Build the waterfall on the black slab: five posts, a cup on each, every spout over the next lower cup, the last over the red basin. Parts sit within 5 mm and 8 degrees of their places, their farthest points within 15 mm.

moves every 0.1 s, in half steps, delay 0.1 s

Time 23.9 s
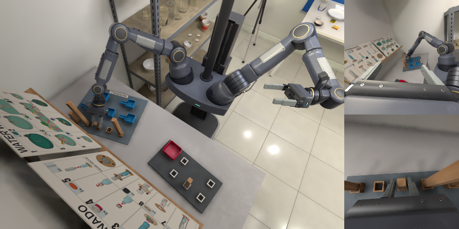C559 R394743371483576437404500527025e436645456 L597636358401507512514539591110e648621428

R503494501
R503480501
R503464501e509480508
R505460503e511476509
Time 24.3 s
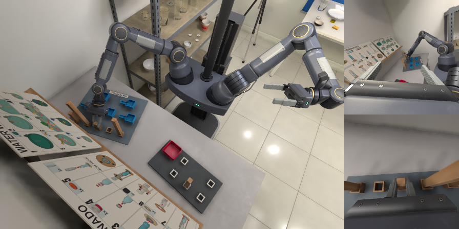C559 R394741371483576437404500527020e436644456 L597636358401507512514539591110e648621428

R513464507e516472510
R534470515
R557472522500498500500
R582472521500494500500
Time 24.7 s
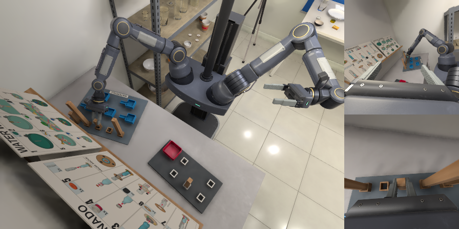C559 R398734372483576437404500527020e439638458 L597636358401507512514539591110e648621428

R599474515500488500500
R608476504500482500500
R610476497499478498500
R611478487499474498500
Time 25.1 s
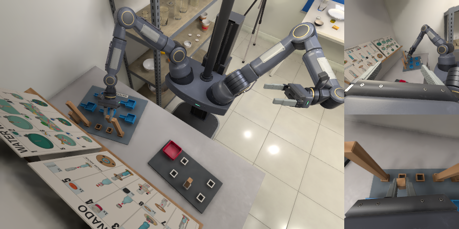C559 R417729375487576436402500519020e445629464 L597636358401507512514539591110e648621428

R609480481500474500500
R610482476500474500500
R611482472500474500500
R610484468499472498500
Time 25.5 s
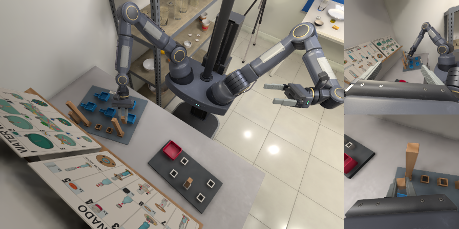C559 R440725372499576435400500501020e450624463 L597636358401507512514539591110e648621428

R606486463499472498500
R605488459500472500500
R602488458500472500500
R602490456500472500500
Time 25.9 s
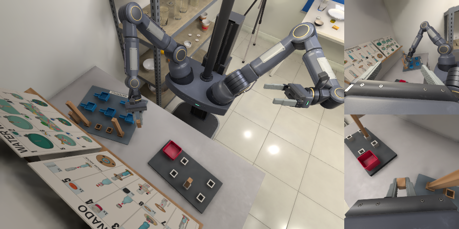C559 R463722364513576436402500481020e454621456 L597636358401507512514539591110e648621428

R602492452500472500500
R602496450500472500500
R597496447499472498500e517512438
R594498444499472498500e517518434
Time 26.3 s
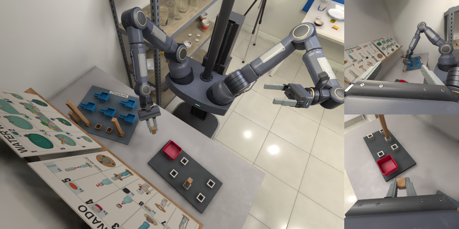C559 R484721354526576440408500461020e460621443 L597636358401507512514539591110e648621428

R592502444500472500500e525520432
R592506440498472501500
R589508437498474501500
R587514435497476499500
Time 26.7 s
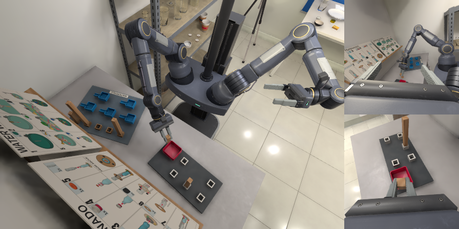C559 R504721341537576447418501443020e465625429 L597636358401507512514539591110e648621428

R580520435500476500500
R570528436500478500500
R559534440500480500500
R535534458497486499500
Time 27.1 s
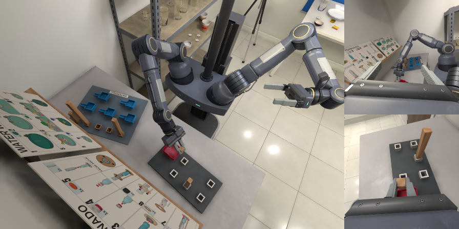C559 R521726327546576454429501429020e473634412 L597636358401507512514539591110e648621428

R518528476497492499500
R505516490
R502504499500498500500
hold
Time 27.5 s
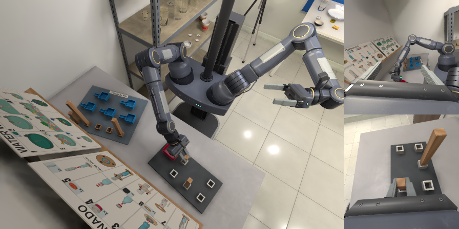C559 R527732320550575457434501425020e475642405 L597636358401507512514539591110e648621428

hold
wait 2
R499496503
R497496503
hold
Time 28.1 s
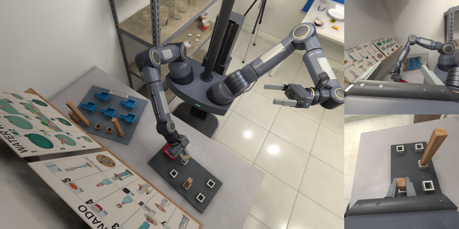C559 R527732320550576458435501424020e475642405 L597636358401507512514539591110e648621428

hold
hold
R499506503498500501500
R499514504
R499518504
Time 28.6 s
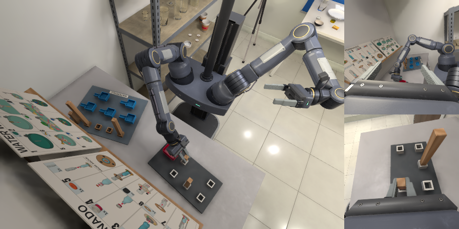C559 R526732320550576457435500424020e475642405 L597636358401507512514539591110e648621428

R499516503
R499518503
R499522503
R499528504
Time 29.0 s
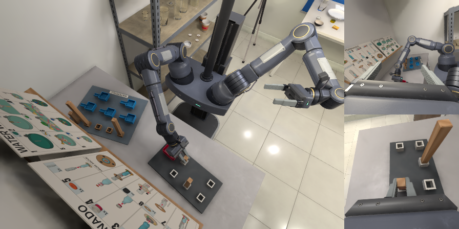C559 R526736320550575457435500424021e474645404 L597636358401507512514539591110e648621428

R499532504
R499534504
R499532503
R499524504
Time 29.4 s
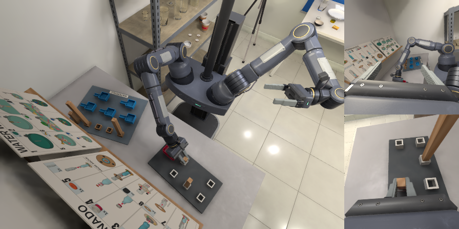C559 R526741320550575457435500424021e473648402 L597636358401507512514539591110e648621428

hold
hold
hold
R501510504
R501502504503500501518
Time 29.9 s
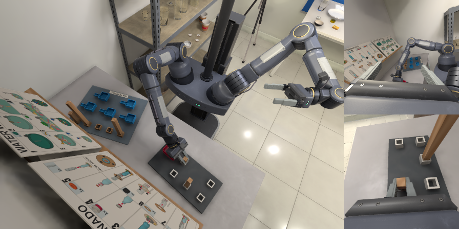C559 R526742320550575456435499424021e473649402 L597636358401507512514539591110e648621428

hold
hold
L499498504
R501500502
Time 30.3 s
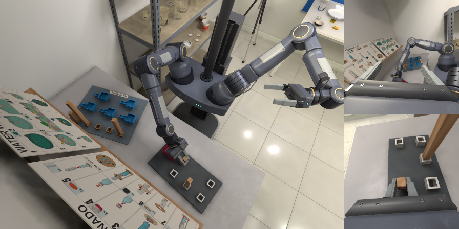C559 R526742321550575457435500424033e473648402 L597636358401507512514539591110e648621428

R499496503
R497494505
R490482509
R482466516
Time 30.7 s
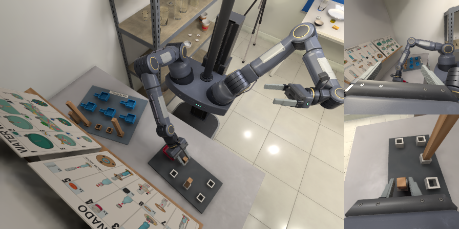C559 R526741321550575457435500424039e473648402 L597636358401507512514539591110e648621428

R475450522e478466532
R473446527
R470456532
R473470540500498500538
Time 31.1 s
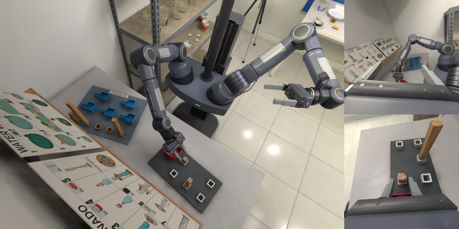C559 R521732325550575457435500424039e470641408 L597636358401507512514539591110e648621428

R461480556501496502500
R445484572503492503500
R429488583503490503500
R422492585503490503500
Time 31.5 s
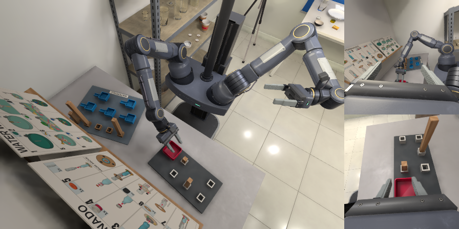C559 R511728338550577460437500422062e463635418 L597636358401507513514539591110e648621428

R418496580503490503500
R415496578503490503500
R416498574503488503500e462494566
R410500574504488505500e465498563
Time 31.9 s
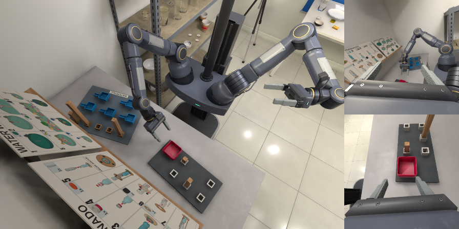C559 R494727354551579464443500418077e454632433 L597636358401507512514539591110e648621428

R409502570504488505500
R409500566504490505500
R409502564504490505500
R404504563504488505500
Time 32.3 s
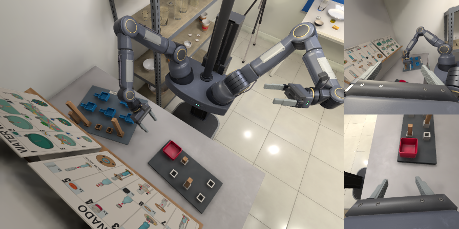C559 R475727368550581470450500413077e448631445 L597636358401507512514539591110e648621428

R404506561503488503500
R403506557502488506500
R400506556502488506500e480516529
R401506554502490506500e479522525
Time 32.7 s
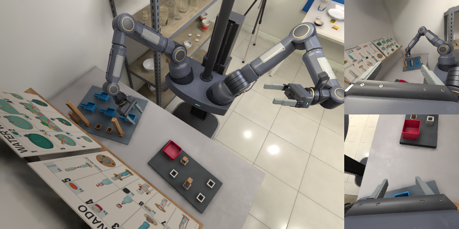C559 R454728380550583476458499409077e444632453 L597636358401507512514539591110e648621428

R401508552504490505500e478526517
R398508548504490505500
R398510542501490504500
R397514538501490504500
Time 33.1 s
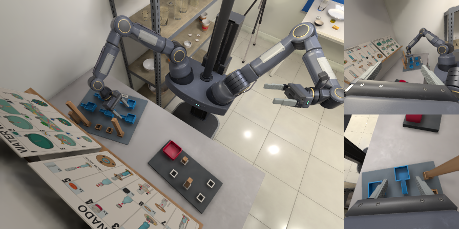C559 R433730391548585481464500407077e440637457 L597636358401507512514539591110e648621428

R401516533502490506500
R413516525502492506500
R436516516
R463514507501498502500
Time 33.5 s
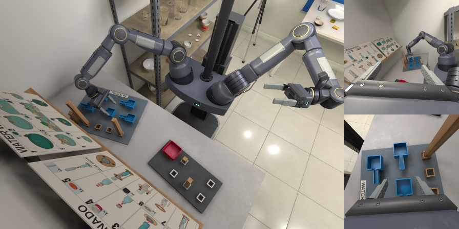C559 R413734397547587485470500404077e435646456 L597636358401507512514539591110e648621428

R484508501
hold
hold
hold
R501498502
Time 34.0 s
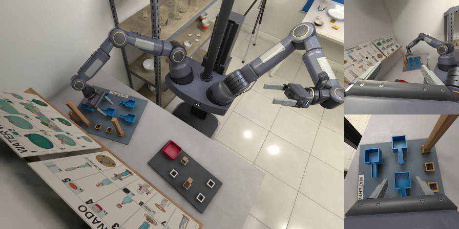C559 R409735397547587486471500404077e433651454 L597636358401507512514539591110e648621428

hold
R503498501
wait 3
R504516499
R508532498
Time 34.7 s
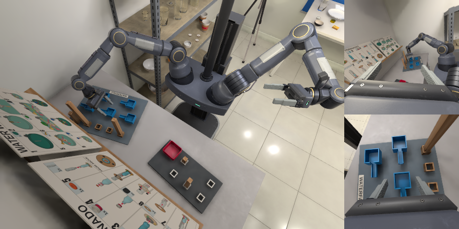C559 R410735397547587486471500404077e433650454 L597636358401507512514539591110e648621428

R512544498
R512546498
R510542499
R508534500
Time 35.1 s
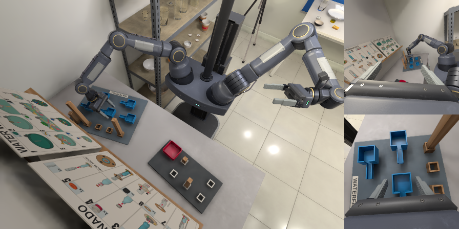C559 R411744396547587486471500404077e432654453 L597636358401507512514539591110e648621428

R504518499
R502504499
hold
R503498501500498500460
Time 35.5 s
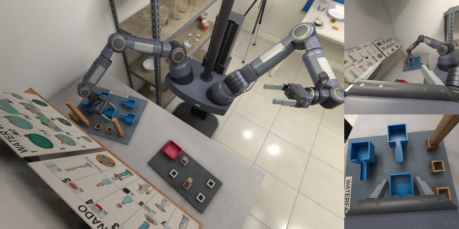C559 R412748395547587486471500404077e431656452 L597636358401507512514539591110e648621428

R501498502500498500460
R501498502500500500460
hold
R501498502500500500460
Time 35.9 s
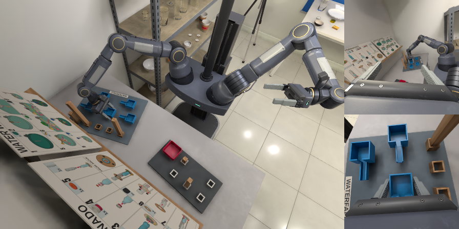C559 R412748395547587486472500404056e431656452 L597636358401507512514539591110e648621428

R503498501500500500460
R503496501500500500490
R501482502500500500490
R503468501500500500490
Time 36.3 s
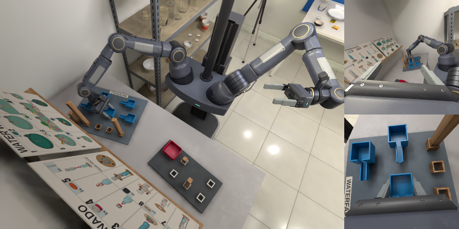C559 R412748396547587486472500404052e431656452 L597636358401507512514539591110e648621428

R513462500e507474515
R527464500500502500500
R551464495500506500500
R575464485500506500500
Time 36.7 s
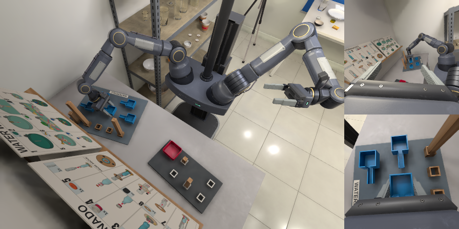C559 R416741395547587486470500404052e433651454 L597636358401507512514539591110e648621428

R590464474500508500500
R597466468500508500500
R599470463500510500500
R598474459500510500500
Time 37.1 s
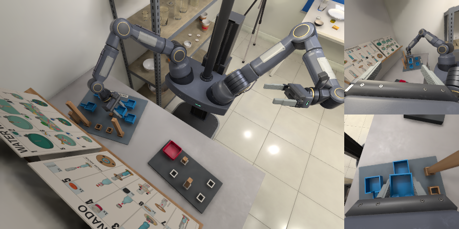C559 R435734389545588483465500406052e439639455 L597636358401507512514539591110e648621428

R597476455499510498500
R598478451499510498500e524476482
R593482448500510500500
R592484446498510501500
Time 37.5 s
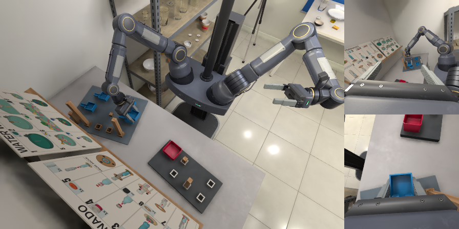C559 R456729380544587480458501409052e445631452 L597636358401507512514539591110e648621428

R596484443498510501500
R593486442500510500500
R589488441500510500500
R590490439499512498500
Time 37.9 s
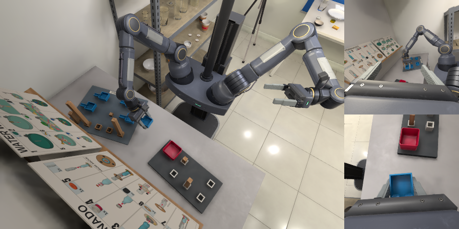C559 R475727367542588477452500413052e451628444 L597636358401507512514539591110e648621428

R589492437497512499500
R589492435498510501500e537500445
R586494434500510500500
R584496432500510500500
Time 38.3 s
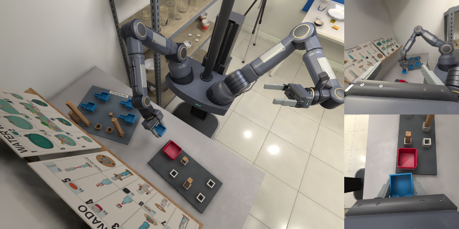C559 R494725354541587473445500417052e459627433 L597636358401507512514539591110e648621428

R583498430498510501500
R581498429498510501500
R578502428500510500500
R575504424500508500500
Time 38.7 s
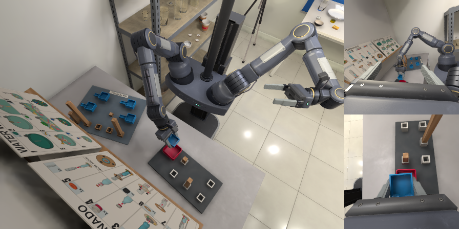C559 R511725338539587471439500421052e471628419 L597636358401507512514539591110e648621428

R567508427498508501500
R557512434e547536450
R538514453
R520514469
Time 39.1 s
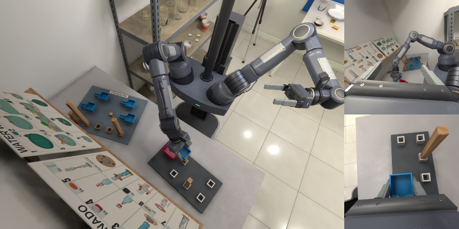C559 R525728323537588469435500424052e484634407 L597636358401507512514539591110e648621428

R508508485497502499500
hold
hold
hold
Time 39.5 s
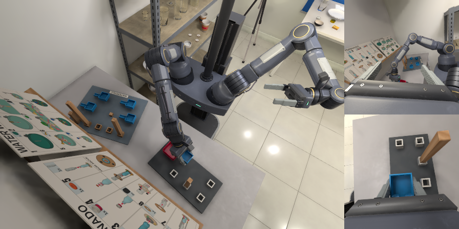C559 R527730320537587468435500424052e486638403 L597636358401507512514539591110e648621429

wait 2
R497506503
R497514505503498501500
R497518505
R499518503500500500500
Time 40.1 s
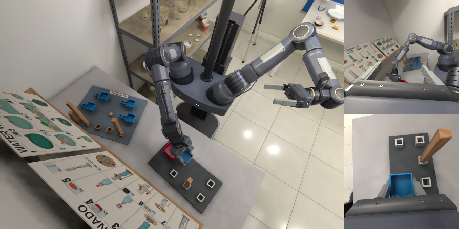C559 R526731320537587469435500424052e486638403 L597636358401507512514539591110e648621428

R499520503
R499524504
R499528503
R499528503
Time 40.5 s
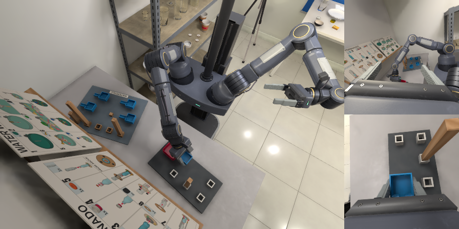C559 R526735320537587468435500424052e485641401 L597636358401507512514539591110e648621428

R499526503
hold
hold
R499514504
R499504504503500501516
